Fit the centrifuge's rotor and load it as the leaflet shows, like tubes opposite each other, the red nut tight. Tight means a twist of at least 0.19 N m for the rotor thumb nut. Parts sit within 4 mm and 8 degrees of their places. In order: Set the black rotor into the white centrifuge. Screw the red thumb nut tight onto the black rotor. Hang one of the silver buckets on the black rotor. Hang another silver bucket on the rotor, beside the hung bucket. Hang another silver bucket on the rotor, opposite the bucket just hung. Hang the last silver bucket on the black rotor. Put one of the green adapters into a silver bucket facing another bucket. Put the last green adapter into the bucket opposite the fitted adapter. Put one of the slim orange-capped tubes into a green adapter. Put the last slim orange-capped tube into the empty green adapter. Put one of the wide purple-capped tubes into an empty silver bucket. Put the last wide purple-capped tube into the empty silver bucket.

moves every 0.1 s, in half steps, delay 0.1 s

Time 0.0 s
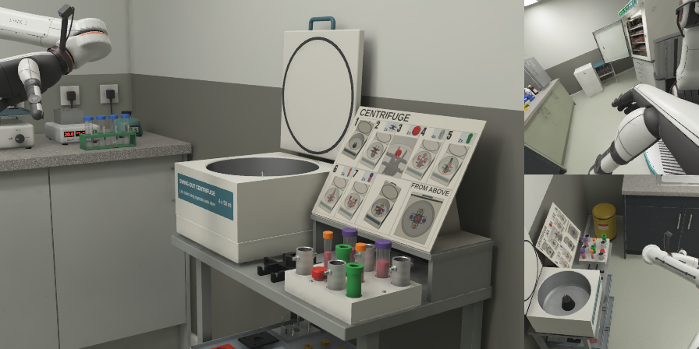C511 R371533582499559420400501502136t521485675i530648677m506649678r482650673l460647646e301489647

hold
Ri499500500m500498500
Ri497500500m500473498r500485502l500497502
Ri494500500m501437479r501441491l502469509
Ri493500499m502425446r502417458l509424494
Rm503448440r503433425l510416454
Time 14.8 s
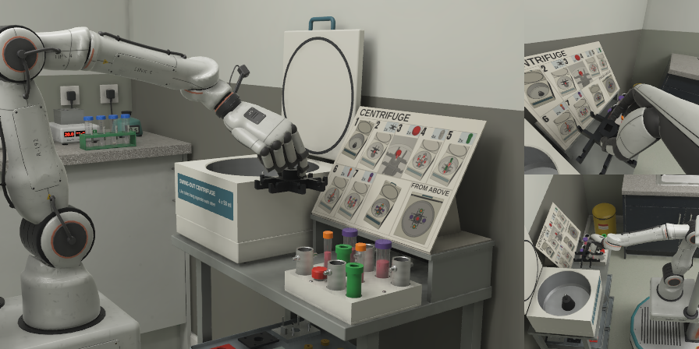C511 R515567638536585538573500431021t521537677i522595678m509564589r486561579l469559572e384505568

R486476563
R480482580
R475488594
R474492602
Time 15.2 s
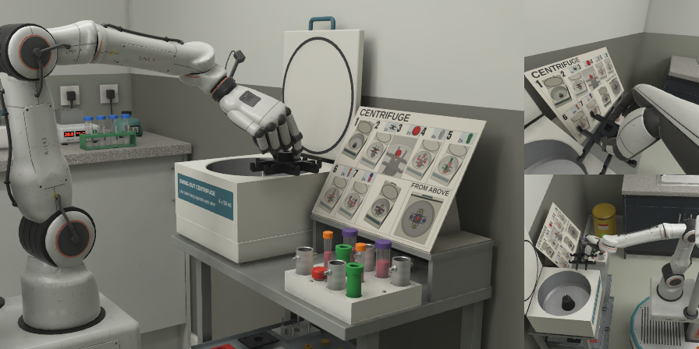C511 R512563651536585538573500431021t521537677i522595678m509564589r486561579l469559572e390504571

R473492606
R473492606
R471490608t505526493
R472492604
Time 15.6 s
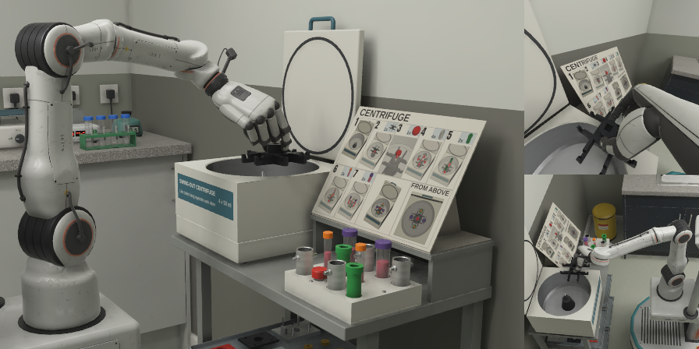C511 R506562677537585538572499431021t521537677i522595678m509564589r486561579l469559572e401503586

R472492604
R474498598
R480518576
R487538547
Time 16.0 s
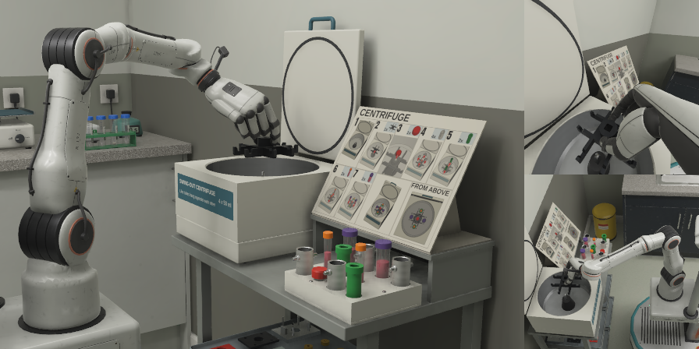C511 R500562699536585537572499431021t522537677i522595678m509564589r486561579l469559572e407506601

R494538521
R498528504
R501516494
R501508494
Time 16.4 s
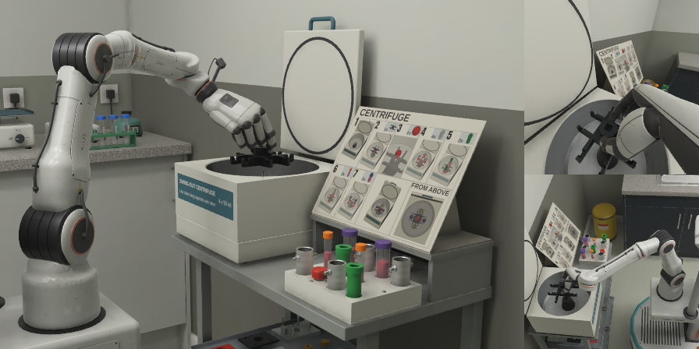C511 R499570705536585538573500431021t521537677i522595678m509564589r486561579l469559572e408507604

hold
R498498496
hold
hold
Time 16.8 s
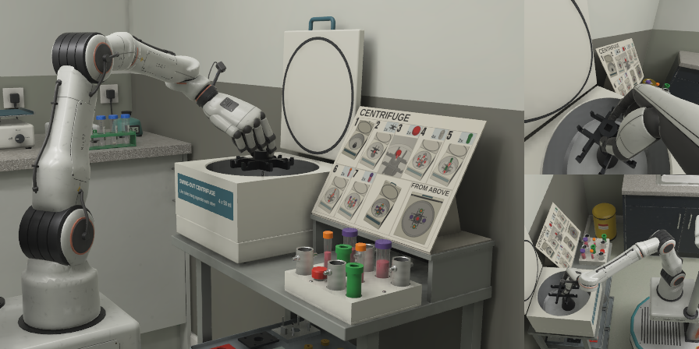C511 R499572704536585538573500432021t522537677i522595678m509564589r486561579l469559572e408507604

R500494496
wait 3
R498494496
R499492494
hold
hold
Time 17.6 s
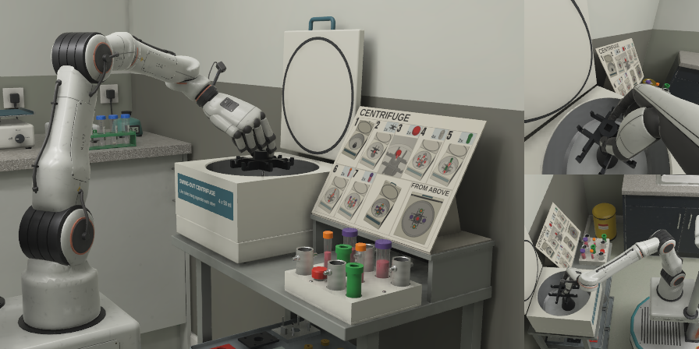C511 R499571704536585538573500432021t522537677i522595678m509564589r486561579l469559572e407507603

hold
R500506496502504500500
R500516498504506500500
R498526498
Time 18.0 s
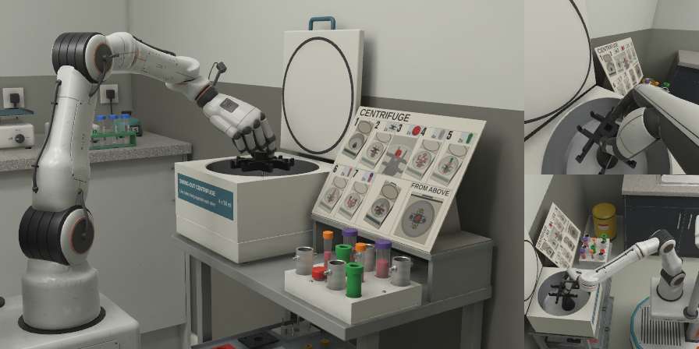C511 R499574704537585539571501430021t522537677i522595678m509564589r486561579l469559572e408507604

R498526498
R498528496
R498526496
R498520496
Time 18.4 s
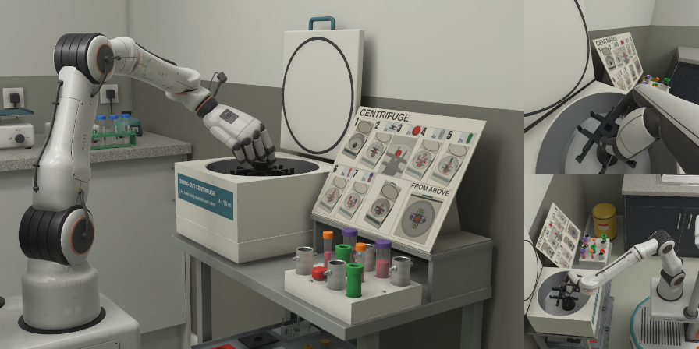C511 R499581704537584539571501430021t522537677i522595678m509564589r486561579l469559572e408508605

R498518496
R500522496t505527493i502476493
R500528496
R498526496500502500500
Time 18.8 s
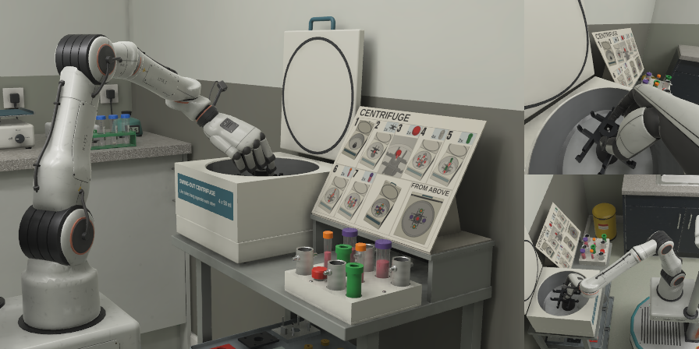C511 R499586704537584539571501430021t522537677i521595678m509564589r486561579l469559572e409508606

R498518496
R498510496
hold
hold
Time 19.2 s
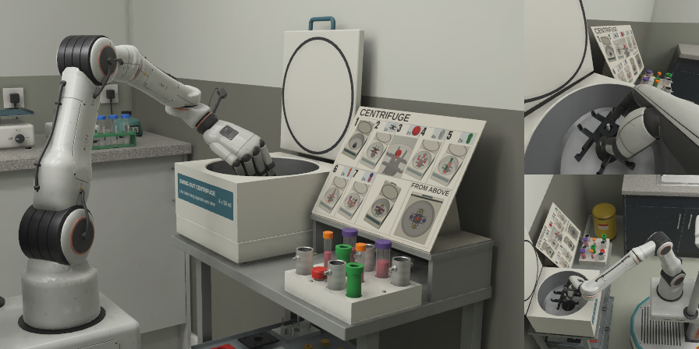C511 R499589704538584539571501429021t523537677i521595678m509564589r486561579l469559572e409509607

hold
R500498496t502520495i503482495
Rt501507499i501494499
Rt500499500i500501500
R498496496t500499500i500502500
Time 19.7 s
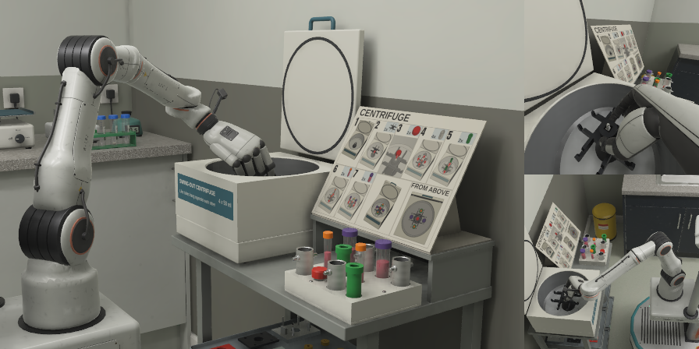C511 R499590704537584538571501429022t522536677i521595678m509564589r486561579l469559572e409509608

Rt501499500i500502500
Rt500499500i500502500
Rt500495499i500505500m500499502r500499502l500499502
Rt499493499i500506500m500499508r500496504
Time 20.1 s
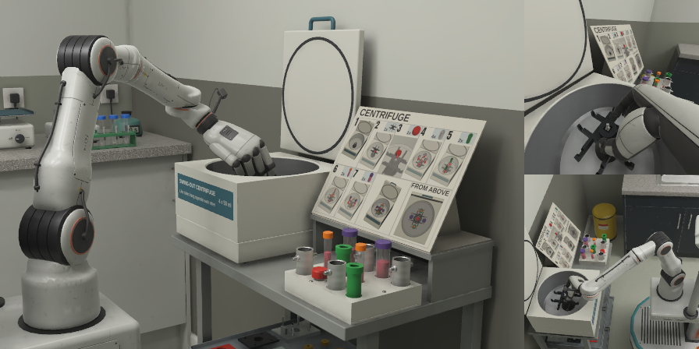C511 R499589704537584538571501429026t523533677i521598678m509564589r486561579l469559572e409509607

Rt499495500m500499508r500498508l501497507
Rt499499500m500500509r500499506l501498504
R500496498m500500508r500500504l501498507
R500484498m500499505r500500503l501499506
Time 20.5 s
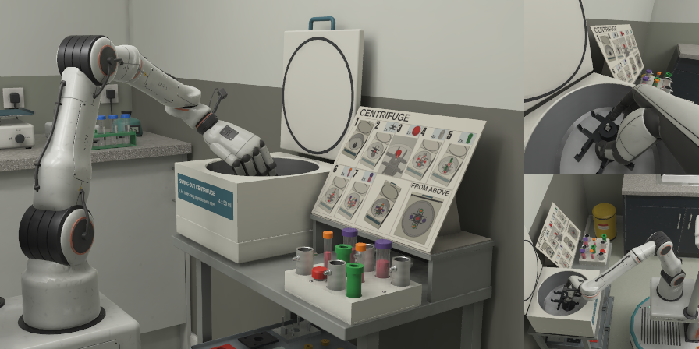C511 R499589704537584538571501429033t522528677i521604678m509562602r486558587l469556579e409509607

R500470496m500500503r500500503
R501448488m500500502r500500503
R506432477500498500500r500500503l500500501
R515436451494492503500r500500503
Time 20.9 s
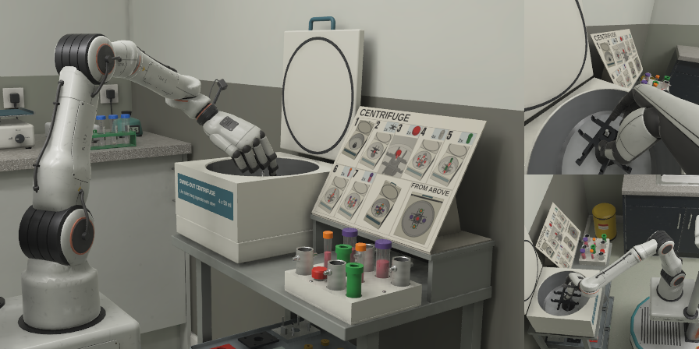C511 R499581703537584539571501429033t521529677i521604678m509562605r486557591l470555584e408508605

R521452426487486505500
R525470408487482505500
R528480398487480505500t500502500i500498500
R531486393485482507500t500505499i501495499
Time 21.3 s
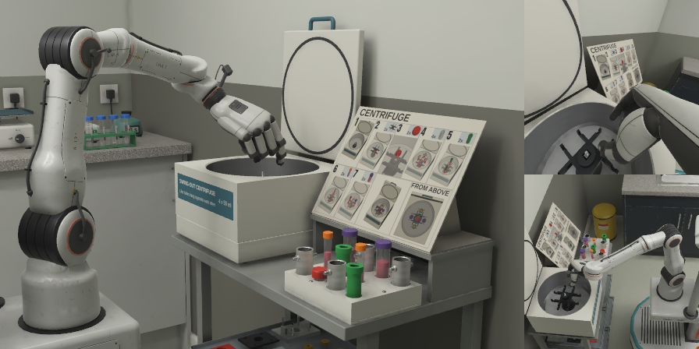C511 R504573686530589535578498438033t521529677i521604678m509562605r486557593l469555584e405505593

R529490394485482507500t500502500i500498500
R528496396485484505500t500504499i500496499m500500499r500500499
R531500395486484503500t500500501i499500500m500500501r500500501
R528506398485484505500t500503500i500497500m499500500r499500500
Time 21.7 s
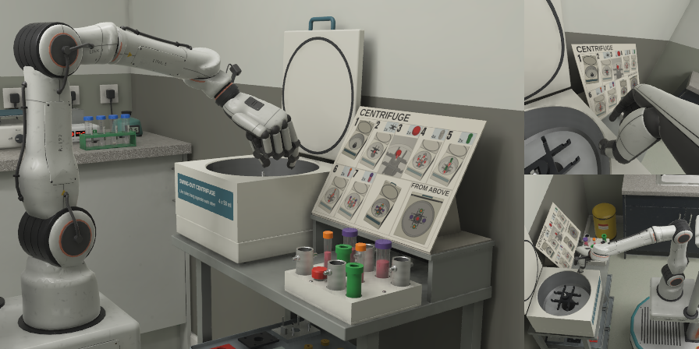C511 R511571660520594529587496452026t522533676i521600677m509562605r486557593l469555584e396503577

R528512398485482505500t500510498i501490498m500500497r500500497l501501497
R530520398483482504500t500502500i500499500m500501500r500499500l501500500
R530524398483482504500t500506499i500495499m500500498r500500498l501500499
R528526402483482504500t500496501i499503501m500500503r500500502l500500502
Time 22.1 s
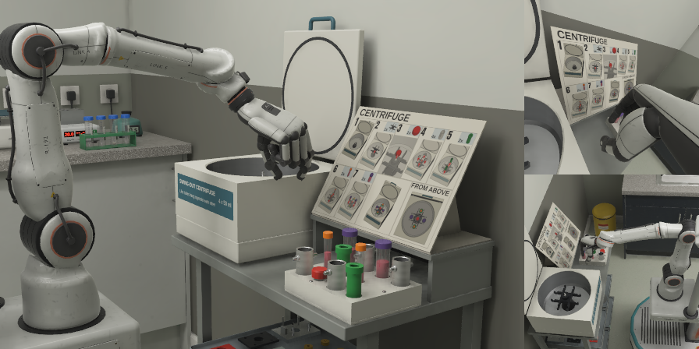C511 R516575641513597522593496464020t522538676i522597677m509562604r486557592l470556583e391503574

R528530402485484505500t500501500i500498500m500500501r500500501l500500501
R530532402485484505500t501507499i501493499m500501497r500501497l500501498
R530534402485484505500t500498501i500501501m500501501r500500501l500500501
R528534402483482504500
